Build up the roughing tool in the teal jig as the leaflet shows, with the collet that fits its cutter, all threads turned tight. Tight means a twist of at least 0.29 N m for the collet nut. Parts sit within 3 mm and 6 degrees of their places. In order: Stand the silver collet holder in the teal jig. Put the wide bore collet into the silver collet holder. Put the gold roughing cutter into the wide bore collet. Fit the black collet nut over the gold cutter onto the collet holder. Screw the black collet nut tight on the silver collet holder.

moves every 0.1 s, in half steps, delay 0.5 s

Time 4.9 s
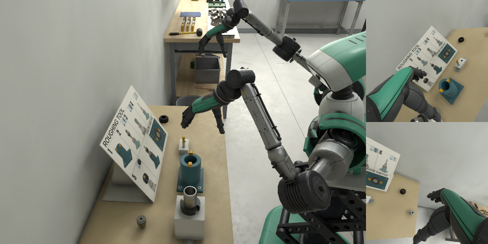C534 R531609546501600500410501545096t515488623i521606624m504606625r487607622l472604602e619609560 L516627432500600500589500455096t515512623i521394624m504394625r487393622l472396602e573633366

hold
B501503502
B505511509
B509522518
B514533526
L491506489 B517543533
R494500492 B520552539
B522557544
B523561547
B523562549
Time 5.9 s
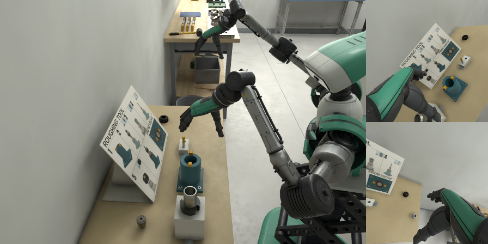C534 R524609538500600499409500541096t515488623i521606624m504606625r487607622l472604602e612609556 L513626423499600500591500458096t515512623i521394624m504394625r487393622l472396602e572633361

B523562548
B523558546
B521553541
B518545535
B514536528
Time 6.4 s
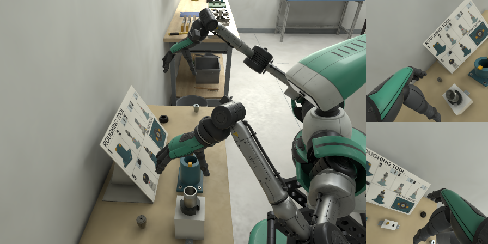C534 R491610493501600500404501527096t515488623i521606624m504606625r487607622l472604602e578609527 L498627378500600500596500473096t515512623i521394624m504394625r487393622l472396602e567633328

B510525520
B506514511
hold
hold
hold
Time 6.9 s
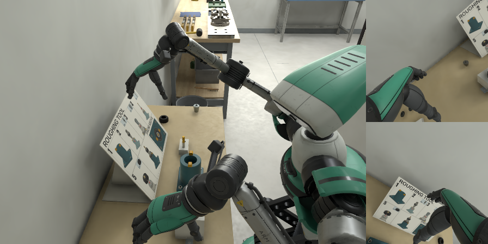C534 R467610446501600501401501512096t515488623i521606624m504606625r487607622l472604602e547609491 L491627332500600501599500487096t515512623i521394624m504394625r487393622l472396602e567633293

hold
hold
hold
hold
hold
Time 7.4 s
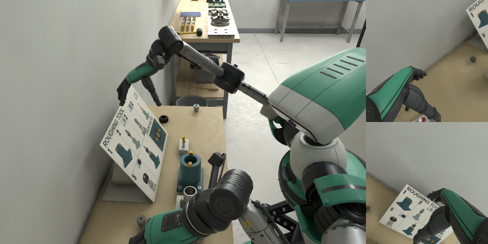C534 R464609438501600500400501509096t515488623i521606624m504606625r487607622l472604602e540609482 L491627325500600500600500490096t515512623i521394624m504394625r487393622l472396602e568633284

hold
Li501500500r500508501l500501501
Li502500500m501500500r500538496l502520507
Li502500500m502500500r502563471l505552498
Lr502553450l507562471
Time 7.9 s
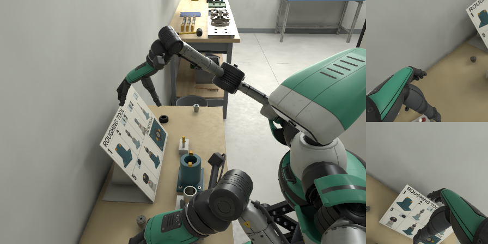C534 R464609437501600500400501509096t515488623i521606624m504606625r487607622l472604602e540609482 L491627325500600500600500490096t515512623i521394624m504394625r487393622l472396602e568633284

Lr502526452l505541452
Lr501504473
Ll500500485
Ll501500498
Lr500500499l501500498
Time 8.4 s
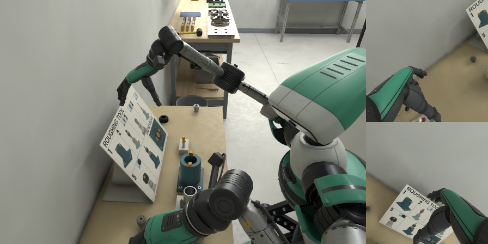C534 R464609437501600500400501509096t515488623i521606624m504606625r487607622l472604602e541609482 L491627325500600500600500490096t515512623i523395624m505394625r488448606l475435607e568633285

Ri501500500r500492501l500499501
Ri502500500m501500500r500462496l502480507
Rm502500500r502437471l505448498
Ri502500500m502500500r502447450l507438471 Ll500499499
Rr502474452l505459452
Rr501496473l502487464
Rl500500483
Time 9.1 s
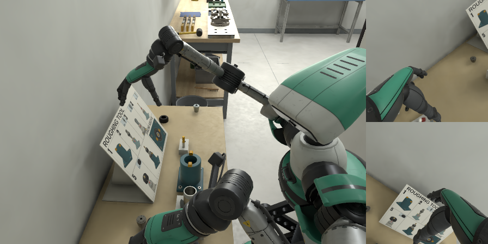C534 R464609438501600500400501509096t515488623i521606624m504606625r487605622l472604602e541609482 L491627325500600500600500490096t515512623i523394624m506394625r490460566l479462561e568633285

Rr500500497
Rl500501497 L503502511t500495501i501508501m500506500
Rr500500499l501500498 L506508531t500489501m500511500
Rl501501499 L510516559t500492501i500507501m500511500
L513522585t500494500i500505500m500505500
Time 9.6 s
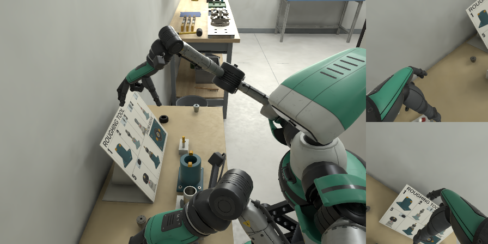C534 R464609437501600500400501509096t515488623i524605624m506606625r490540569l478538565e541609482 L491627325500600500600500490096t515512623i523394624m506394625r490460566l479461560e568633285

L517528601i500502500
L518530608t500493501i500504500m500502500r500500498l500500499
L518530611t500498500i499500500m500501500r500500499l500501500
L518530611t500494500i500503500m500503500l500500499e447486530
L518530611t500502500i500500499m500501500r500500501l500500501e443484537
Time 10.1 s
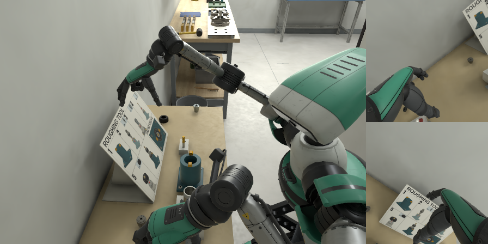C534 R464609437501600500400501509096t515488623i524605624m506606625r490540566l479539560e541609482 L493629331500600500600500490085t515503624i524403625m506404625r490460566l479461560e567633285

L518528611i501500500e439482544
L520532607t500503500i500499500
L517534601
L513536582
L510534554
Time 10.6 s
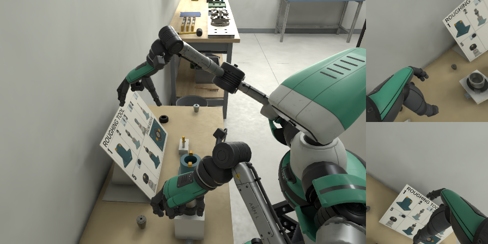C534 R464609437501600500400501509096t515488623i524605624m506606625r490540566l479539560e541609482 L498637359500600500600500490076t515497625i523407626m506406625r490460565l479461559e556632291

L508524527
hold
L501502501
hold
hold
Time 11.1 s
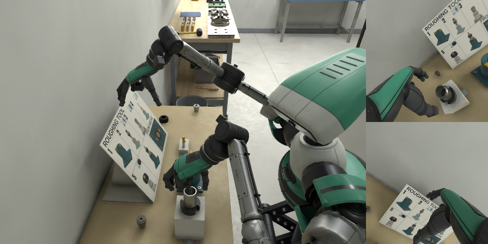C534 R464609438501600500400501509096t515488623i524605624m506606625r490540566l479539560e541609482 L502646386500600499600500490078t515499625i524407625m506407625r490460566l478461560e540628304

L501520499t500495500i500506500m500506500
L504540498t500490500i500511500m500511500
L504554498t500489500i500512500m500512500
L503554500t500490500i500512500m501512500
L500546500t500490500i500512500m501512500
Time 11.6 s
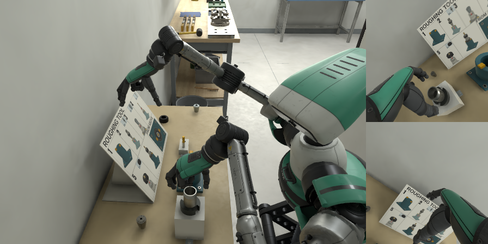C534 R464609437501600500400501509096t515488623i524605624m506606625r490540566l479539560e541609482 L503649389500600500600500490078t515499625i524407625m506407625r490460566l478461560e538629306

L500530500t500490500i500512500m500512500
Lt500490500i500512500m500512500e504500496
Lt500490500i500512500m500500499
L503500500t500499500i500502500m500502499
Lt501487497i499506498m499508497r500500499l501500498
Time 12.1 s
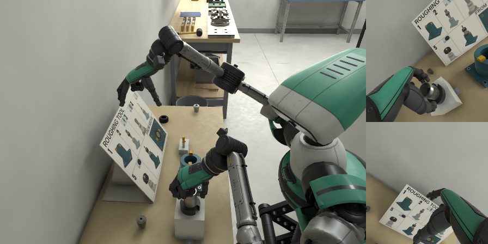C534 R464609437501600500400501509096t515488623i524605624m506606625r490540566l479539560e540609482 L504660389500600500600500490050t515487625i524422625m506422625r490460566l478461560e539634304

Lt502474492i497513495m499516495r500500497l501500497
Lt504465486i497520493m499520492
Lt504466487r500500497l501500497
Lt504464486i497521493m500521492r500500497
R503500503t500503501i500494501m500497500 L503496500t504465487l501500498
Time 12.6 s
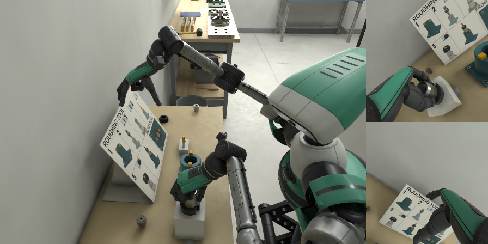C534 R464609438501600500400501509096t515488623i524605624m506606625r490540566l479539560e541609482 L504663389500600500600500490035t515479625i525430627m506428626r490460566l478461560e540635303

R509508517500502500500t500508501i500489501m500492500 L503480500r500500497l500500498
R515518536500504500500t500512501i500486501m500488500 L501456501
R524530562500506500500t500512500i500488500m500488500 L501422501t504464486r500499497l500500498
R533538581500508500500t500511500i500489500m500488500 L501396501
R536544592500510500500t500512500i500490500m500488500 L501376501i497520494r500499498l500499498e492446523
R536548595500512500500t500507500i500496500m500489500 L502376507500502500500e491442530
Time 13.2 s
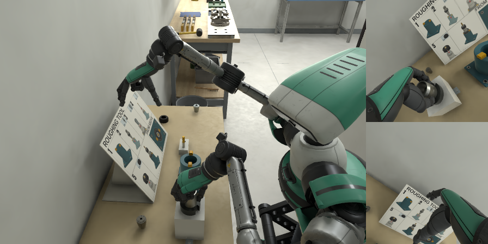C534 R464610438501600500400501509096t515488623i524604625m506606625r490540566l479539560e541609482 L504663389500600500600500490032t515477624i524432625m507430625r490460561l479461555e540635303

R536550595500512500500t500505500i500497500m500495500 L502400524500516500500
R536548592500510500500t500501500i500499500m501500500 L503432547500530500500r499499499l500499499
R536548592499510499500t500505500i500496500m500499500r500500499l500500499 L502460568500536500500
R536546595500510497500t500501500i500499500r500500501l500499500 L502478579501536501500
R536548595501510499500t500503500i500499500r500500501 L503490586501536501500r500498499l500499499
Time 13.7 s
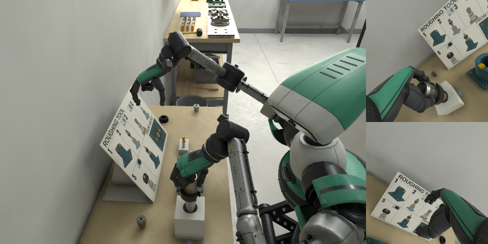C534 R470618454500600500401500515064t515506624i524584626m506587625r490540566l479539560e545617500 L504644389500600500600500490032t516478624i524432626m507430626r490459558l479460553e538627307

R536548592501510499500t500501500i500501500r500500501 L503494586501538501500
R536546592500510500500 L502496585501538501500e476496554
R536546592500510500500 L503494583501536501500e479494551
R538548594500510500500l500501500 L503494583501536501500e482500557
R538548594500510500500 L505494585501538501500e482502560
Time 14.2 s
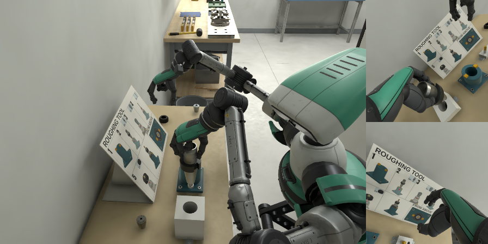C534 R480631479500600500403500525053t515513624i524579626m506581625r490540566l479539559e559627520 L504629402500600500594500466032t516478624i525432626m507430626r490458556l478459551e533620318

R536548592500510500500 L503500583500536500500e483506561
R536548592500512500500 L502508579500534500500e487508554
R536548592501512499500 L501530557501526501500e488520536
R536546592501510499500 L502542530501518501500e492526509
R538546591500510500500 L502544507e494528492
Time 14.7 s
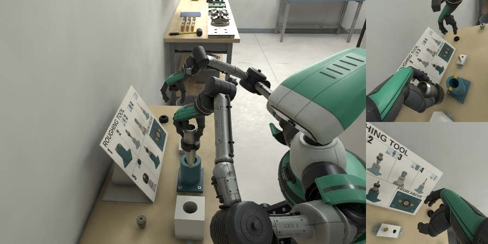C534 R490644503500600500406500534052t515514624i524580626m506581625r490540566l479539560e579635532 L505629425500600500578500437032t516478624i525432626m507430626r490457556l478458550e526620333

R538546591500510500500 L501528499e497518492
R536546592501510501500 L503512497e500506492
R536550592501510501500
R535550591500512500500
R536550590500512500500
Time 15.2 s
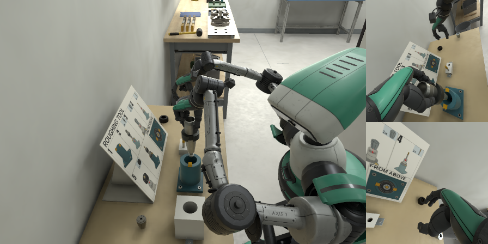C534 R499658528501600500410501543052t515514624i524580626m506581625r490540567l478539560e599639536 L505636442500600499558499418032t516478624i525432626m507430626r490457556l478458550e523624345

R535550585501510501500
R532550577501508501500
R523542555500508500500
R515532534500506500500
R506516514
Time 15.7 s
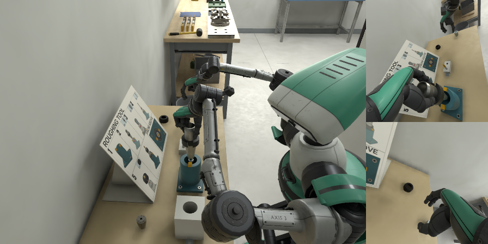C534 R509671553500600500414501551052t515514624i524580626m506581625r490540567l478539560e613639536 L505641442500600500557500418032t516478624i525432626m507431626r490457556l478458550e522626343

hold
R501498499
hold
hold
hold
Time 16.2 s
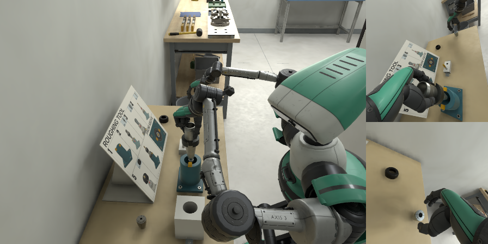C534 R516683570500600499418501558052t515514624i524580626m506581625r490540567l478539560e618639535 L505641442500600500557500418032t516478624i525432626m507431626r490457556l478458550e522626343

hold
R503496497 L504490498
hold
R501496499
L501494499
hold
R501504499t500505500i500495500m500495500 L501504499500502500500
R503514497 L503520497500506503500
R504524496i500495500m500495500 L503540497499506504500
